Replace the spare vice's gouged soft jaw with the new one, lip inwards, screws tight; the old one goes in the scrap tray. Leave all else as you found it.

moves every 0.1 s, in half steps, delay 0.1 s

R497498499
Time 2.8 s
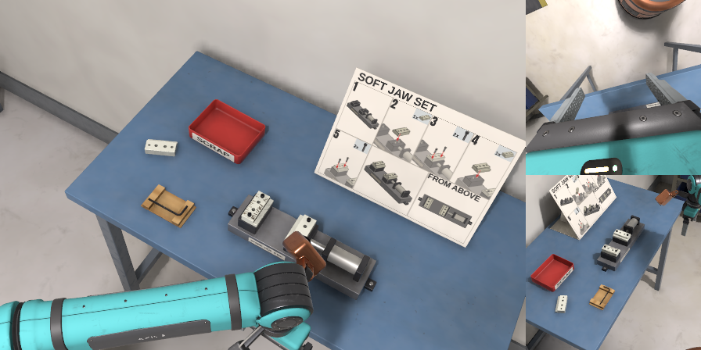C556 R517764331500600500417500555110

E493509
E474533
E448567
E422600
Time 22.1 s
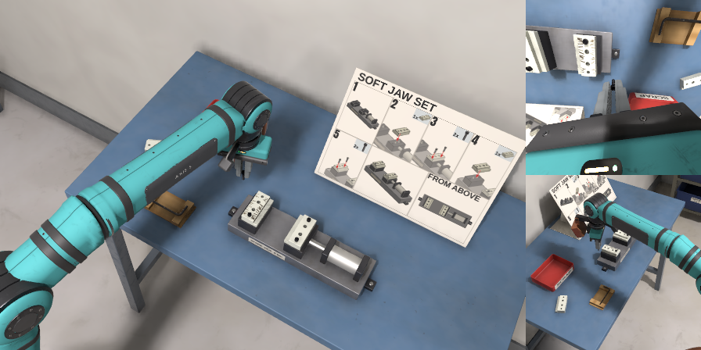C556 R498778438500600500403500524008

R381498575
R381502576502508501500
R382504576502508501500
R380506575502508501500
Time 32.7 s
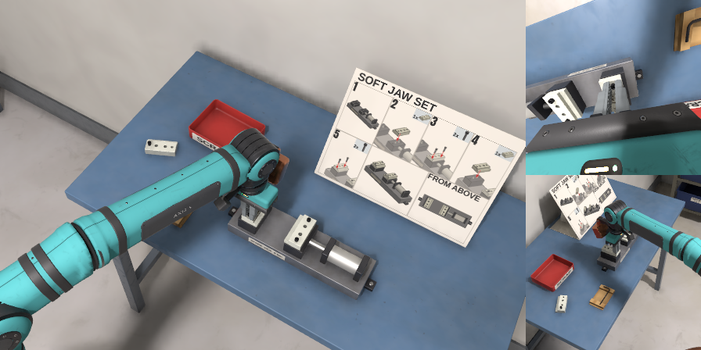C556 R507790414500600499416501554008

R496496500500464500500
R496496500501440502500
R496496500501426502500
R496496502501428502500
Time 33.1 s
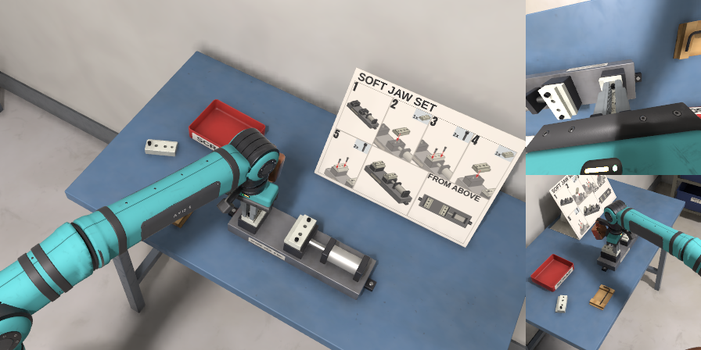C556 R507790414500600499406501534008

R496496501501440502500
R496498501500462502500
hold
hold
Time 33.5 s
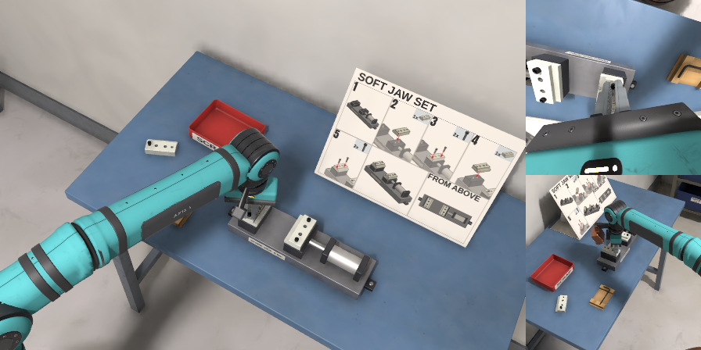C556 R507790414500600499400500503008

R496498500502498500500
hold
hold
hold
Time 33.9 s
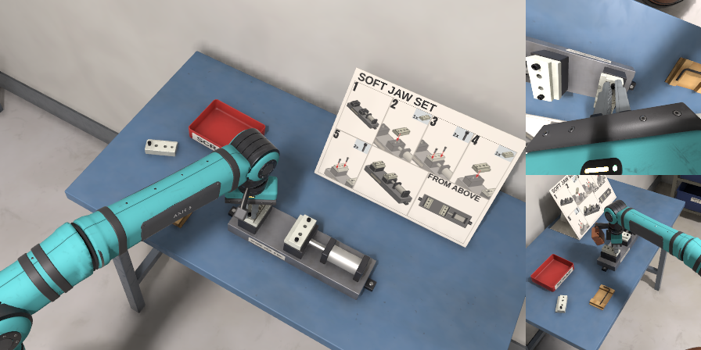C556 R507790414500600499400500502008

R496498500500500500515
R496498500500500500505
R496496500
hold
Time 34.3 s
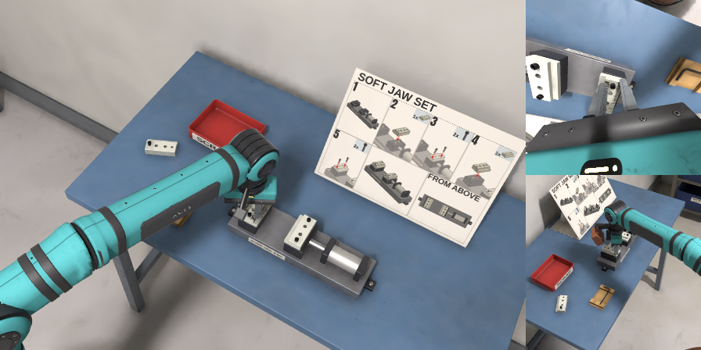C556 R507790414500600499400500502014

hold
hold
R502498500
R508498500
R510498492
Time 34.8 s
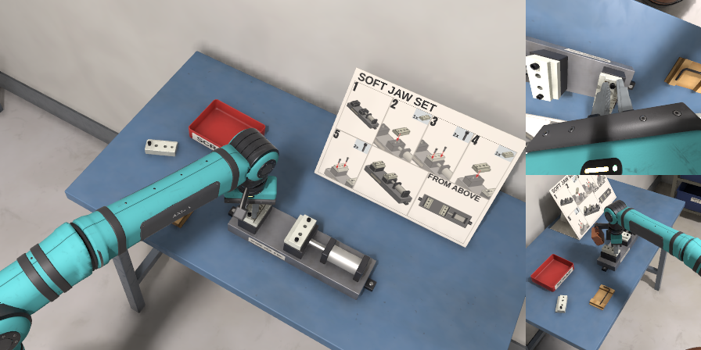C556 R507790415500600500400500502013

R506498478
R496498472
R484498476
R480498502
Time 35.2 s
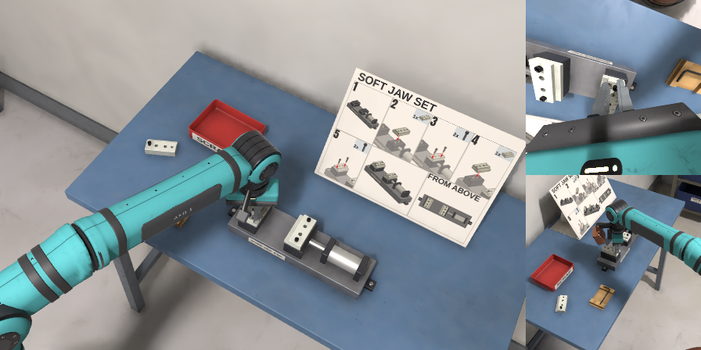C556 R507790412500600500400500502013

R481496538
R497498552
R509498544
R514498506
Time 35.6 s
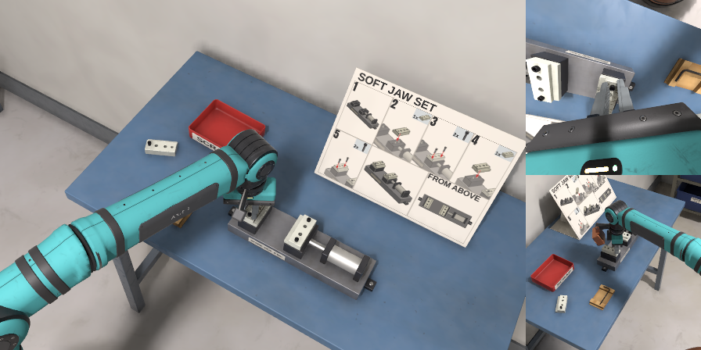C556 R507790416501600499400501502014

R511498462
R499496446
R483496456
R478498494
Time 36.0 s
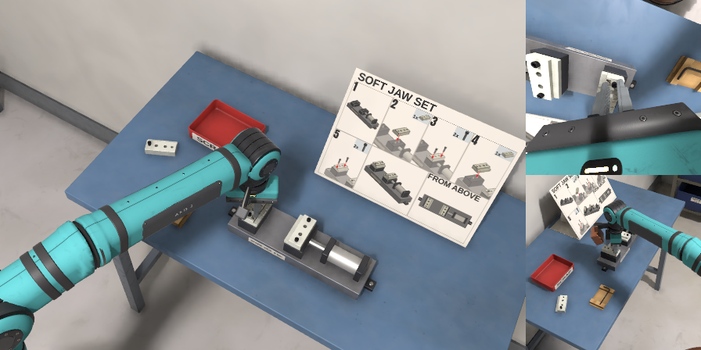C556 R507790412500600500400500502013

R483498536
R497498552
R509498546
R514498508
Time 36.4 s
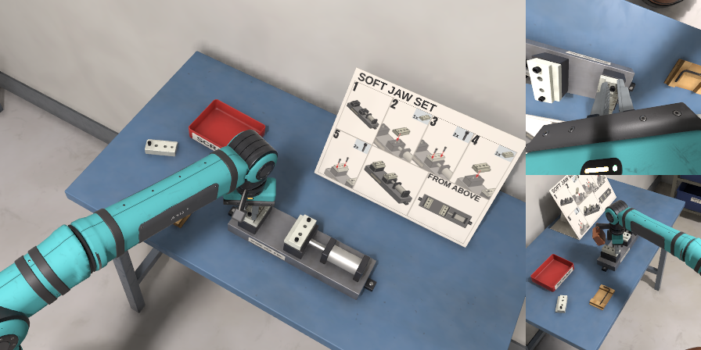C556 R507790416501600499400501502014

R511498464
R499496448
R483496456
R480498492
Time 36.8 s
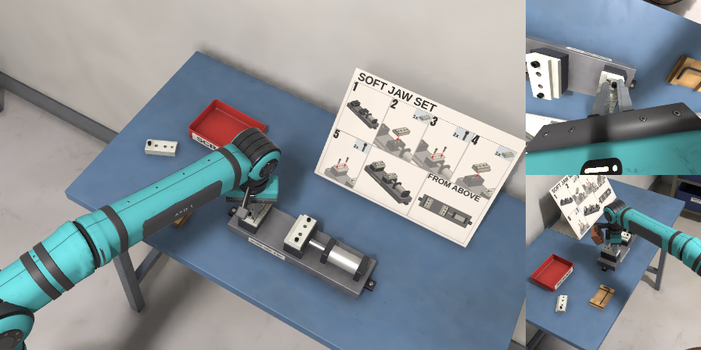C556 R507790412500600500400500502013

R483498536
R497498552
R509498546
R514498508
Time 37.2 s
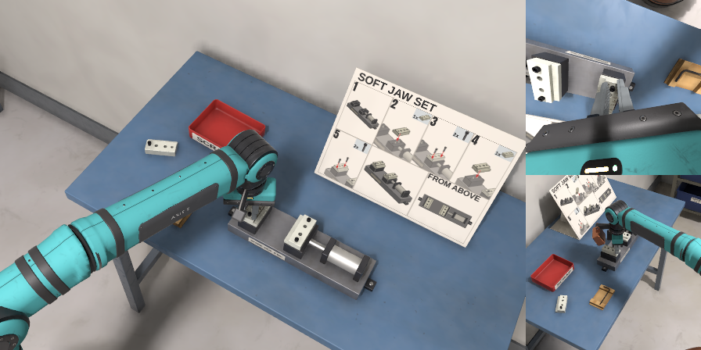C556 R507790416501600499400501502014

R511498464
R499496448
R483496456
R478498492
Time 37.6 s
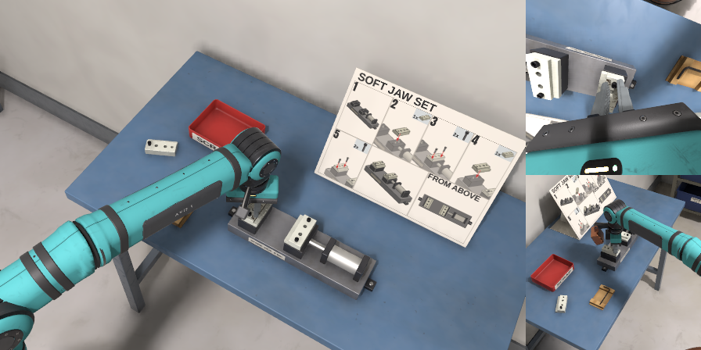C556 R507790412500600500400500502013

R483498536
R497498552
R509498546
R514498508
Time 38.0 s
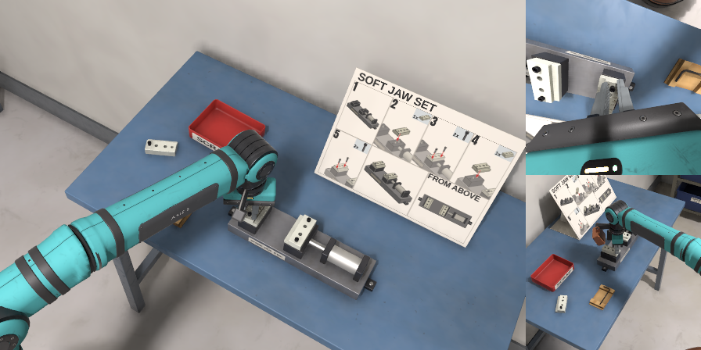C556 R507790416501600499400501502014

R511498464
R499496446
R483496456
R478498492
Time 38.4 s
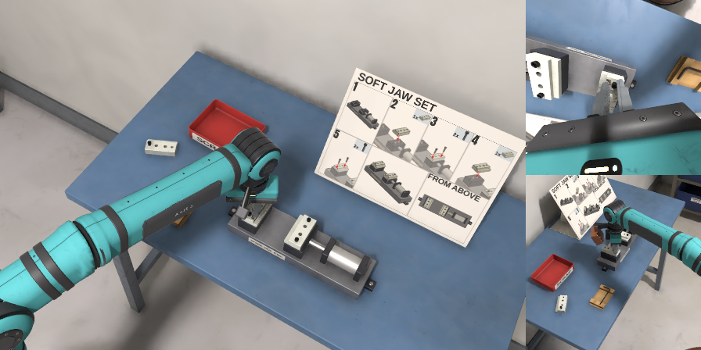C556 R507790412500600500400500502013

R483498536
R497498552
R509498546
R514498508
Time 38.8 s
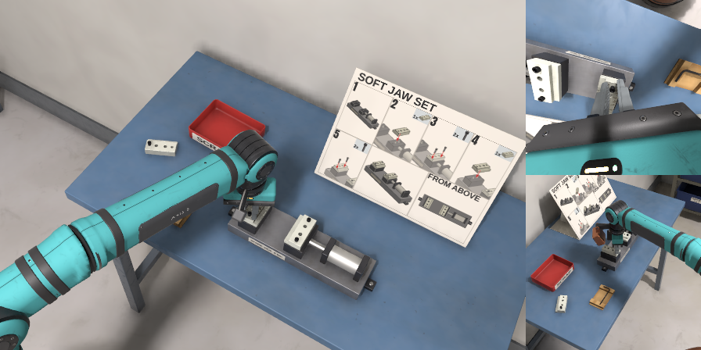C556 R507790416501600499400501502014

R511498464
R499496448
R483496456
R478498492
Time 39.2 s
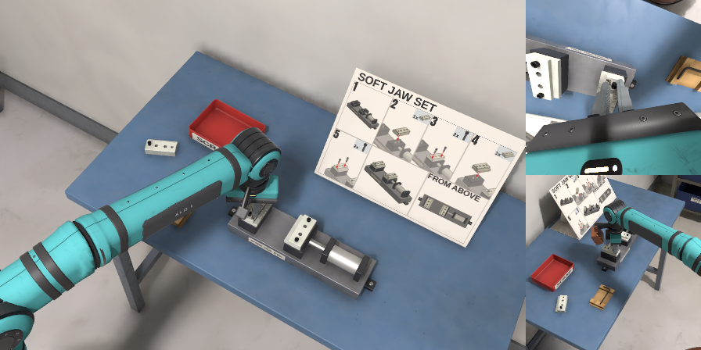C556 R507790412500600500400500502013

R483498536
R497498552
R509498544
R514498506
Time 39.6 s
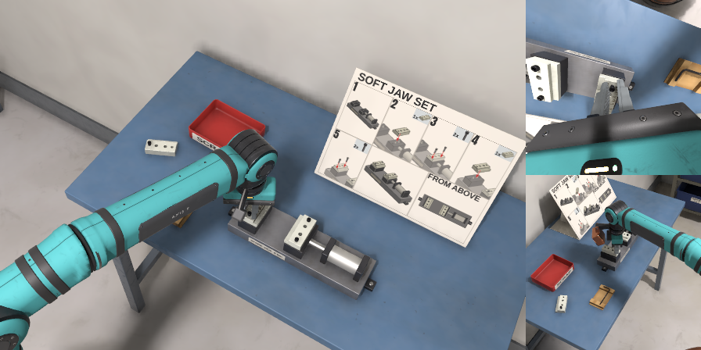C556 R507790417501600499400501502014

R511498462
R499498448
R483496458
R478498488
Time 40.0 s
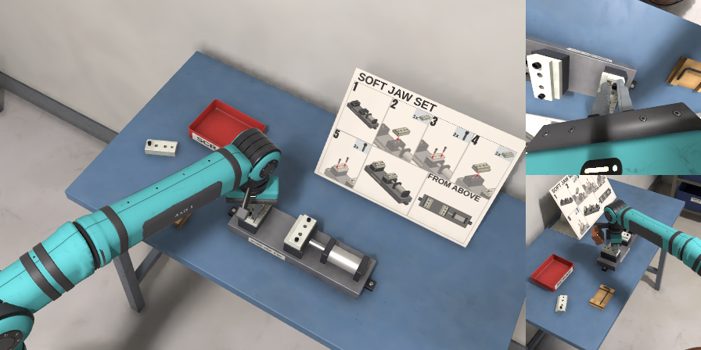C556 R508790412500600500400500502013

R482496516
R492498524
R500498524
R502498512
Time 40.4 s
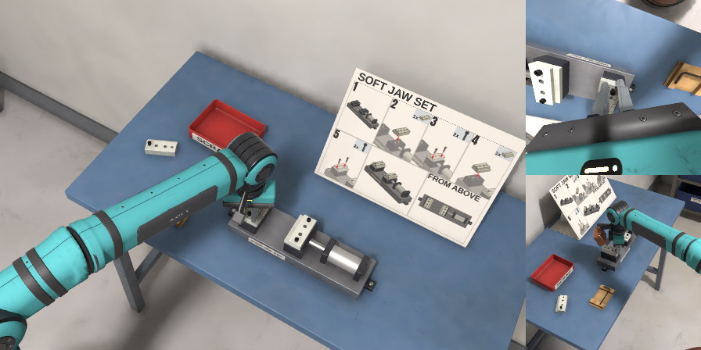C556 R506790413501600499400501502014

hold
hold
hold
hold
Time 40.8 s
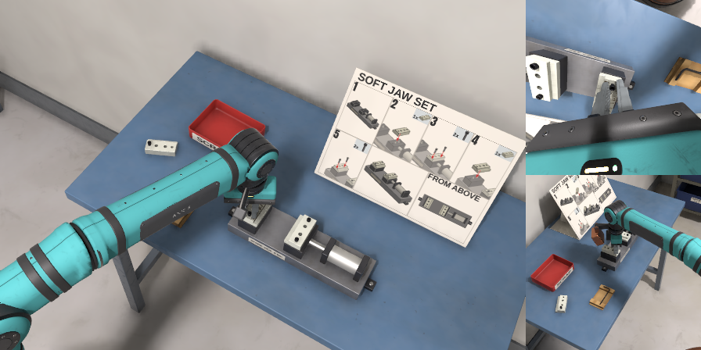C556 R507790415500600499400500502013

R498498500500500500487
hold
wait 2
R496496498
R496488498
